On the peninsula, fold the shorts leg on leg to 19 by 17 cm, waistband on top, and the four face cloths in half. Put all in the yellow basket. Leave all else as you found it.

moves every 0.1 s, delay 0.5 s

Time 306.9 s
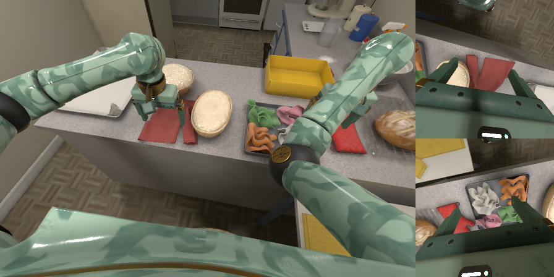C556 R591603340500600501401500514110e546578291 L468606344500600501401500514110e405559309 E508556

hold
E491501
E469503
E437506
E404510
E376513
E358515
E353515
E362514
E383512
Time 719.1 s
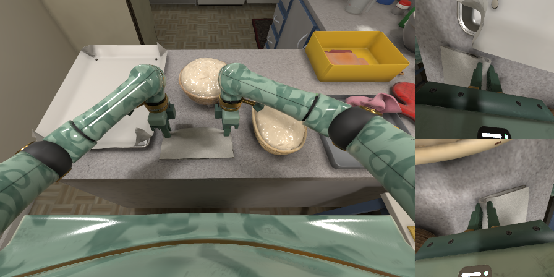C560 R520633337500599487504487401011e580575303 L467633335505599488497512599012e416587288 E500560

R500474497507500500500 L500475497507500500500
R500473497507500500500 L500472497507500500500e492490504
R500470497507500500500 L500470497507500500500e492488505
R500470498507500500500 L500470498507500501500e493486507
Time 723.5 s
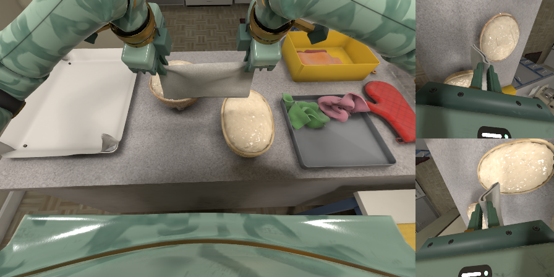C560 R528570347499591542505542409011e598541309 L476570344507591541514458590011e411554305 E500560

B508440490
B508445490
B507450491
B506456492
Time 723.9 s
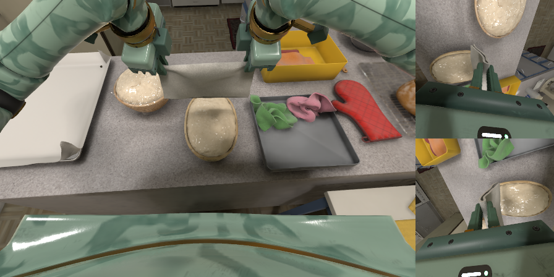C560 R528571346498591542505542409011e597541308 L476571344506591541514458590011e410554305 E500560

B505464493
B504472495
B503480497
B502489498
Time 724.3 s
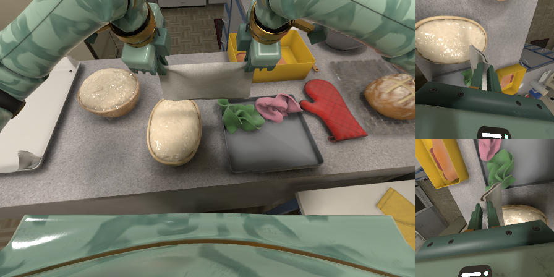C560 R528571347498591542505542409011e596541309 L476570344506591541514458590010e409554305 E500560

hold
hold
hold
hold
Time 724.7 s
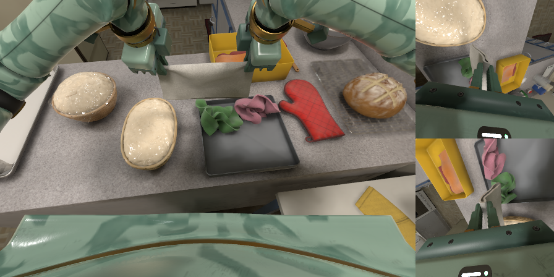C560 R528571347498591542505542409011e596541309 L476570344506591541514458590010e409554305 E500560

hold
hold
hold
hold
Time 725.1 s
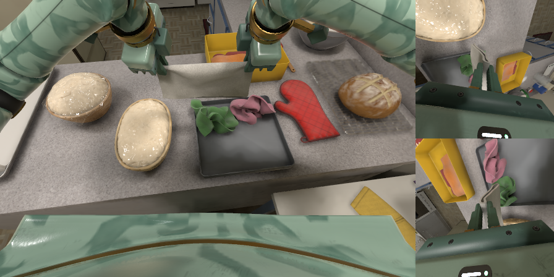C560 R528570347498591542505542409011e597541309 L476570344506591541514458590010e410554305 E500560

hold
R500499499e500500501 L500499499e500499502
Re500501502 Le499499503
R500498500e500501503 L500499500e499499505
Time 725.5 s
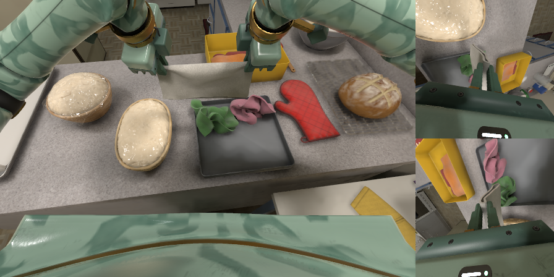C560 R528570347498591542505542409011e597541309 L476570344506591541514458590010e410554305 E500560

Re500501503 L500498500e499499506
Re500502504 Le499500506
Re500503504 Le499499507
Re500503505 Le499499507
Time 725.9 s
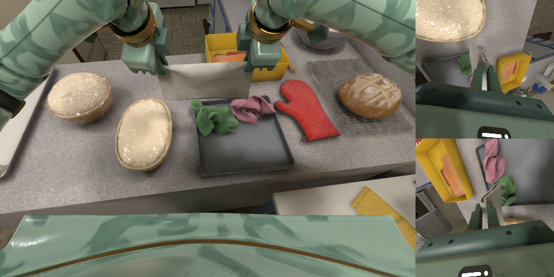C560 R528570346498591542505542409011e597541309 L476570344506591541514458590010e410553305 E500560

Re500502505 Le499499507
Re500502504 Le499499507
Re499503504 Le499500506
Re499503504 Le499500506
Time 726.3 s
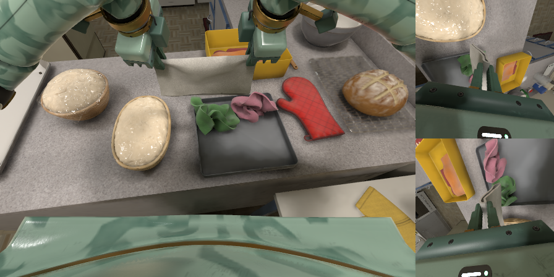C560 R528564345498591542505542409011e597536309 L476564342506591541514458590010e409548306 E500560

Re499503504 Le500500506
Re499504504 Le500501505
R500500500e499503503 L500499500e500501504
Re499503502 L500499500e500501504
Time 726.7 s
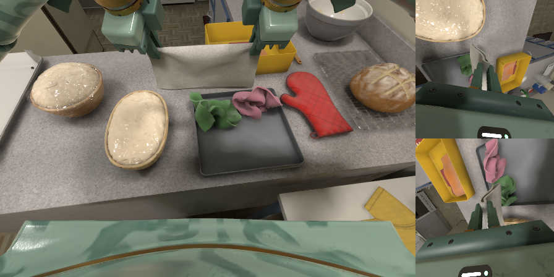C560 R528555342498591542505542409011e597529308 L476556340506591541514458590010e409539306 E500560

Re499503502 Le500501504
Re499503502 L500501500e500501503
R500500500 Le500502502
R500500499
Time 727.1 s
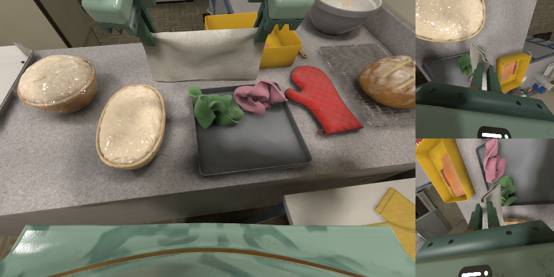C560 R528546339498591542505542409011e597521306 L476547336506591541514458590010e409530305 E500560

Re500501501 Le500501501
hold
hold
hold
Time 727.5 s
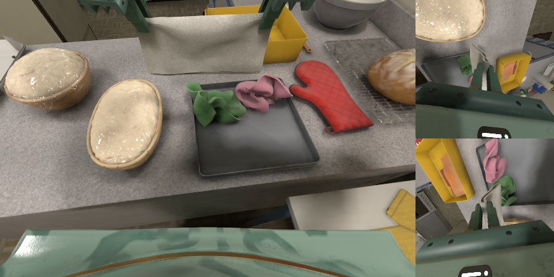C560 R528539336498591542505542409011e596515304 L476539334506591541514458590010e409523304 E500560

hold
hold
hold
hold
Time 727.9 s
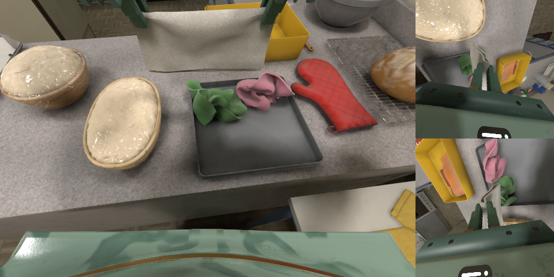C560 R528537335499591542505542409011e596513304 L476537333506591541514458590010e409521304 E500560

hold
hold
hold
hold
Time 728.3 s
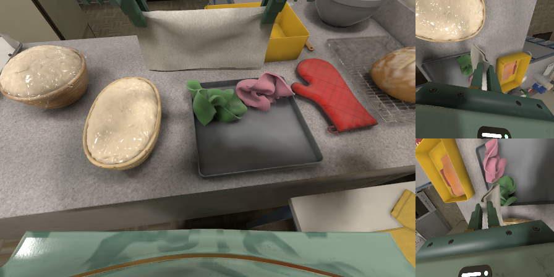C560 R528537335498591542505542409011e596513304 L476537333506591541514458590010e409521304 E500560

hold
hold
hold
hold
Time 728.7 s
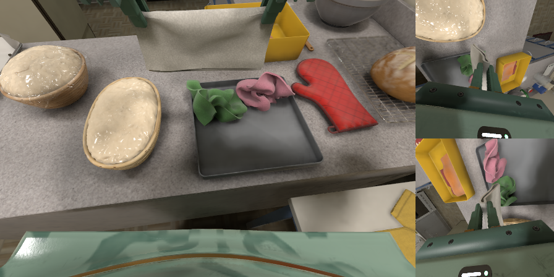C560 R528537335498591542505542409011e596513304 L476537333506591541514458590010e409521304 E500560

hold
R506500509503500500500 L505500509504500499500e504503502
R511501519507500500500 L511501518507501498500e506508504
R516502526508500500500 L516502524509502498500e513516508
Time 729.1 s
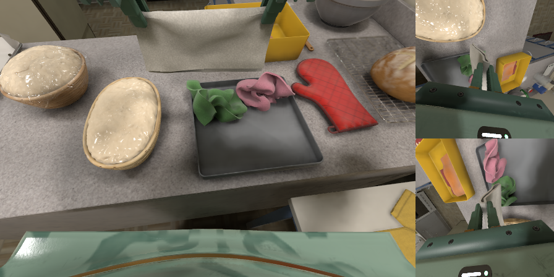C560 R528537335498591542505542409011e596513304 L476537333506591541514458590010e409521304 E500560

R517501528508500500500 L518501527510502498500
R519501530508500501500 L519501529510502498500
R520501532509501501500 L520501530510502498500
R521501533509501500500 L521501531510502497500
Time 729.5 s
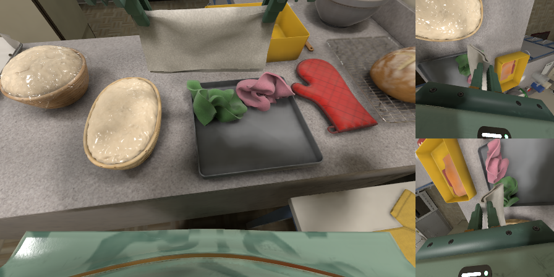C560 R530537338499589545505545411011e597515304 L477538336507589544514455588010e410522304 E500560

R522501535509500500500e503530500 L522501533510502497500
R522501536509500500500e501531500 L522501534510502498500
R523502536509501500500e500528499 L522501534511501498497
R523502536509501500500e499524499 L522501534511501497500
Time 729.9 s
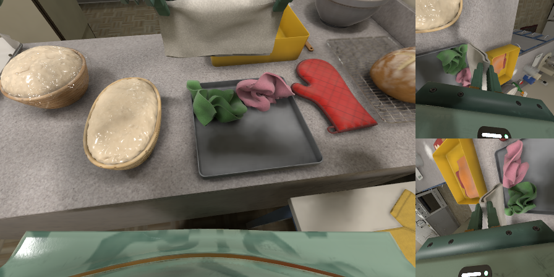C560 R537538351497584554504554416011e600523304 L485538347511583555516444581010e416529308 E500560

R521502537509500500500 L521501535511502497500
R520502537509500500500 L519502535511502497500
R518502537509500500500 L518502535511502498497
R516502536509500500500 L516502534511502498500
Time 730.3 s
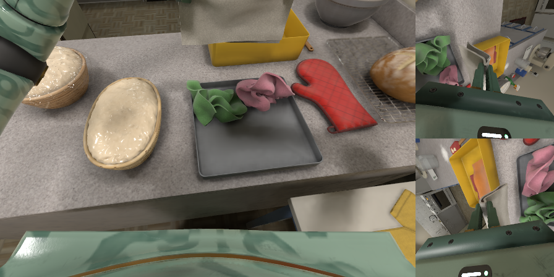C560 R546539366497577564504564423011e602535304 L494539361515575564516434573006e428540311 E500560

R514502535510500500500 L514502533511502497500
R511503534510500500500 L511502531510502497500
R508503533509500500500 L509503530510502498500
R506505532507500501500 L506505530509501498500
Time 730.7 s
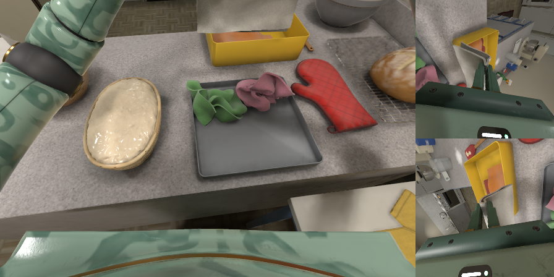C560 R555540381497570572503572431011e601544303 L502540376519565574515424563005e438548311 E500560

R504509532505500501500 L504508529507500498500
R502512532505501500500 L503511530506500498500
R501515533 L501514530506500498500
R500518533504500500500 L500516530506500498500
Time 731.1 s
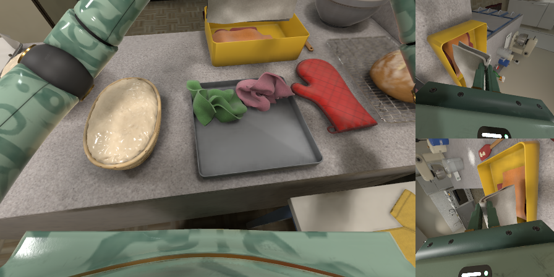C560 R560542397497560580503580440011e599548304 L508542390523554581515416552005e442549311 E500560

R500519532505500500500 L500518530505500498500
R500519531505500500500 L501517528505500498500
R500517529504500500500 L501516526506500498500
R499515526504500500500 L500514524506500498500
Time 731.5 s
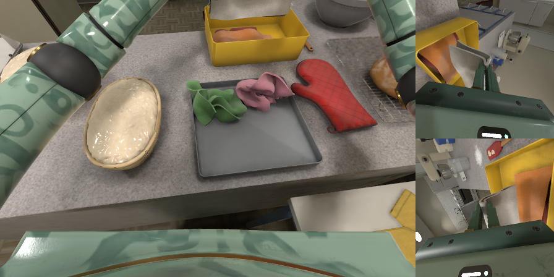C560 R562547411497555584502584445011e594548306 L510546403524546585513411544005e446549311 E500560

R499512522504500500500 L499512520505500499500
R500506512 L499506511
hold
hold
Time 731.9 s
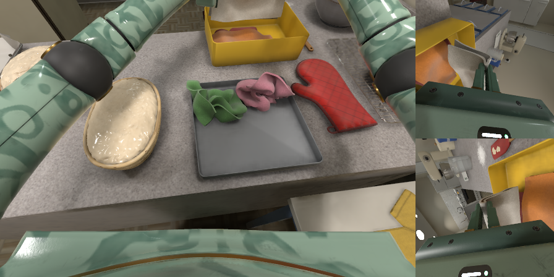C560 R562555424497551586502586449011e585548309 L510554415525540588511408538005e452548311 E500560

hold
R499499500 L499499500
hold
hold
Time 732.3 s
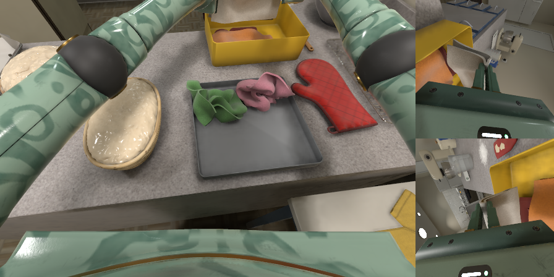C560 R562560432497547588502588453011e575543312 L511559422526535590510406534005e459545310 E500560

hold
hold
hold
hold
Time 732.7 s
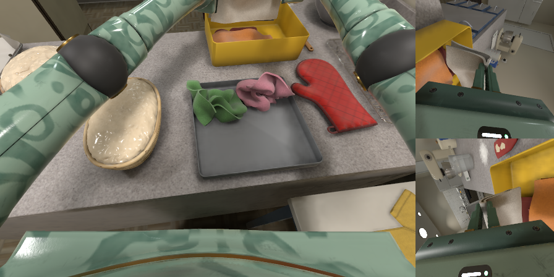C560 R562560432497547588502588453011e575543312 L510559422526535590510406534005e460545310 E500560

hold
hold
hold
hold
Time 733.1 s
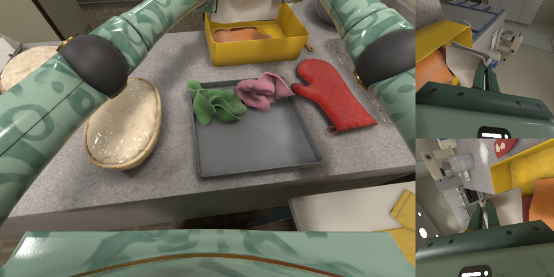C560 R562560432497547588502588453011e575543312 L510558422526535590510406534005e460545310 E500560

hold
hold
hold
hold
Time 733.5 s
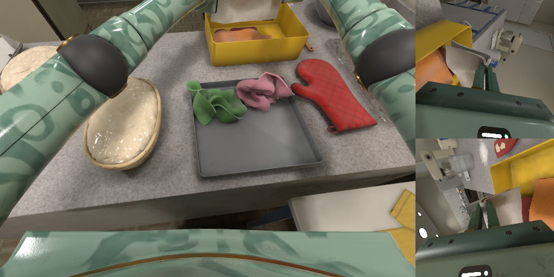C560 R562560432497547588502588453011e575543312 L510558422526535590510406534005e460545310 E500560

hold
hold
hold
hold
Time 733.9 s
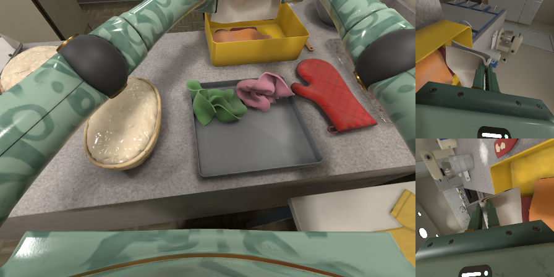C560 R562560432497547588502588453011e575543312 L510558422526535590510406534005e460545310 E500560

R501505499 L501504499
R501512499499500500500 L502510498
R500516500498500500500 L502515498
R499516500 L502516498
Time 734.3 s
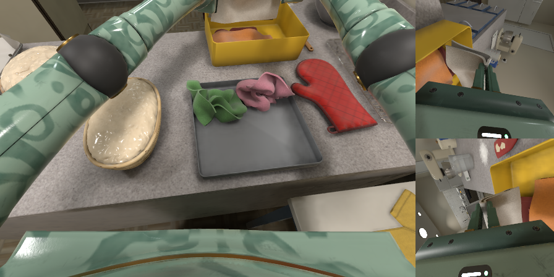C560 R562560432497547588502588453011e575543312 L510558422526535590510406534005e460545310 E500560

R500516499498500500500 L502515497
R501515498 L503512495
R500511495496500500500 L502510493498500500500
R501510491494500499500 L501509491494500501500
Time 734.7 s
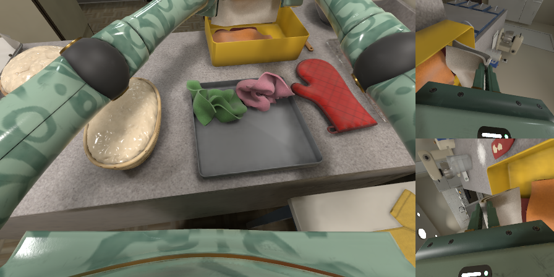C560 R562563432497548588502588452011e575544312 L511561422526535590510406534005e460546310 E500560

R502508487493500500500 L502507488492500502500
R503508483493500500500 L503507485492500503500
R504507482493500500500 L503507485492500503500
R503507482493500500500 L502507485491500502500
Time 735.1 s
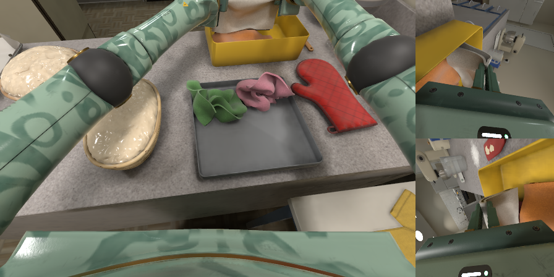C560 R562570432497550586502586450011e573545312 L512568421526535590510406534005e460549309 E500560

R502507484492500500500 L502506486491500502500
R502507486492500500500 L502507487492500503500
R502508487492500500500 L502507488492500503500
R502509487492500500500 L502508489492500502500
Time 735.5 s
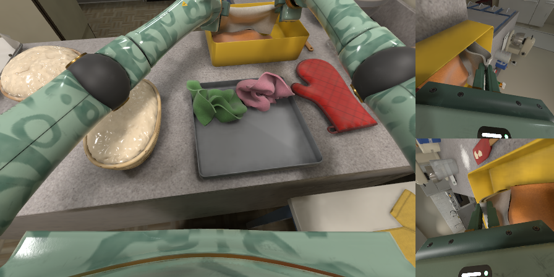C560 R563574426497559581502581441011e577549311 L513571416524546586513411544005e458551309 E500560

R502509488491500499500 L502508490492500502500
R502508489492500499500 L502508490492500502500
R501507489493500500500 L501507490493500502500
R502508489493500500500 L501506490494500502500
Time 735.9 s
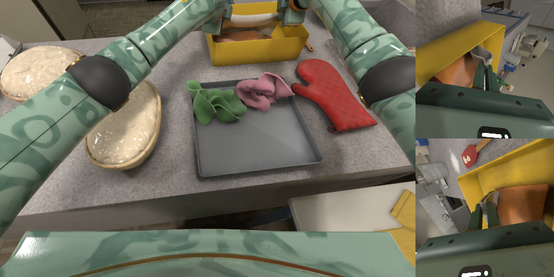C560 R564577420497567574502574433011e582552309 L514574410522556580516417554005e458552309 E500560

R501507490493500500500 L501506490494500502500
R501507491493500500500 L501506491494500502500
R501506491494500500500 L501506492494500502500
R501505492494500500500 L501505493495500501500
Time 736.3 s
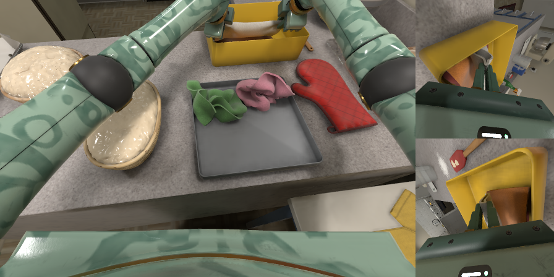C560 R565581415498575566503566425011e582552309 L515578406521565573518424563005e460552309 E500560

R501503495 L501502495497500501500
hold
hold
hold
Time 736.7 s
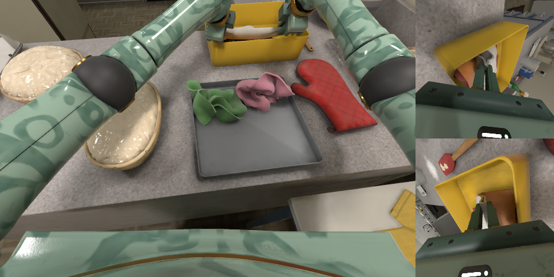C560 R566585411498581558503558419011e582552309 L515581403519572567520430569005e461552309 E500560

hold
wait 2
R501499500
hold
hold
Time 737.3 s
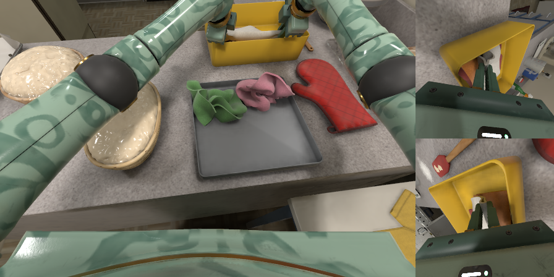C560 R566586410498584555503555416011e582552309 L516582401518574565520433571005e462551309 E500560

hold
R500499498499500500500 L500499496497500501500
R500499496498500500500 L501498493496500501500
R501499495497500499500 L502496491495500501500
R501499496498500499504 L501497492496500501510
R500499498499500500500 L500497495497500501503
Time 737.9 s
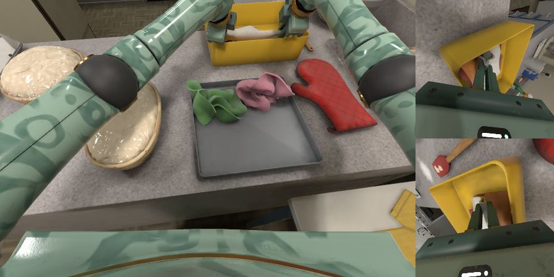C560 R566586410498584555503555416011e581552310 L516582401518574565520433571005e462551309 E500560

R500499499499500500510
R500498499500500500504 L500498499500500500505
L500499499500500500500
L500499499
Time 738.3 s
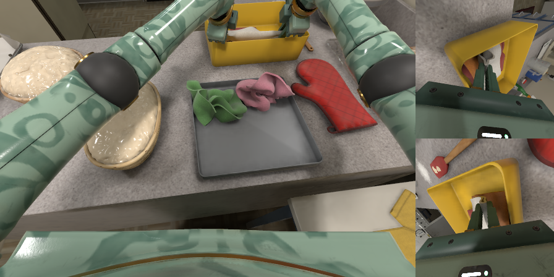C560 R567586409498585552503552415012e581551310 L516581399517578561521437575005e463550309 E500560

R500499500500500500508 L500499499500500500506
L500498500
R499497499 L500497500500500500503
R500492497 L500492498501500500500
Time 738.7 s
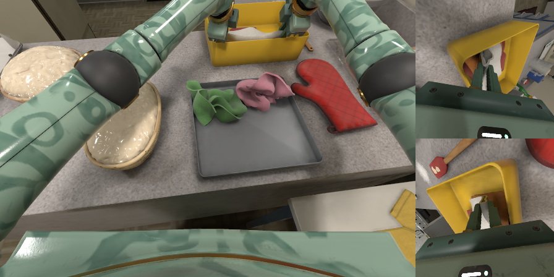C560 R567586408498586552503552414016e581551310 L516581398517579559521438576012e463550309 E500560

R501487496501500500500 L500487497502500500503
R501481494 L500481495502500499500
R501476492501500500506 L501477494502500499505e492495503
R501469491 L501472493502500499500
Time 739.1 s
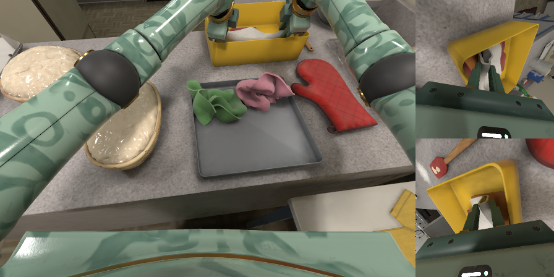C560 R567586408498586551503551414024e581551310 L516580398517579559522438576021e463549309 E500560

R502463491501500500509e511487499 L501468492502500500505
R502457490 L502464490
R502454489501500501505 L502463490501500500506
R501456489 L502465490502500499500
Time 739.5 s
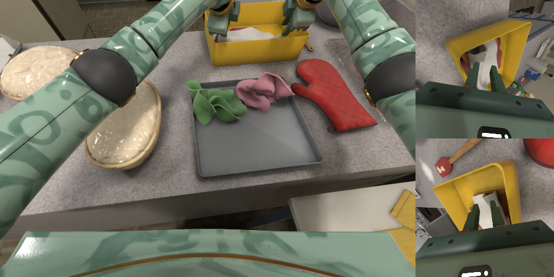C560 R567579407498585552503552415024e583551309 L516574397518577561521437574029e462549309 E500560

R501462491500500500500 L501470491
R500477495 L500482495
R500492498
hold
